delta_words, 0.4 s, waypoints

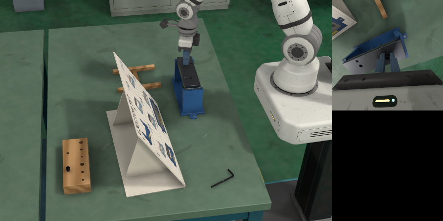R 88 1215 1677, 1 100 -1, 17 0 98, 12. Base. Camera 2195, 1 66 75, 100 -1 0

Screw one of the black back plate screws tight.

R right 0 tipaway 0 open 15 B500500500
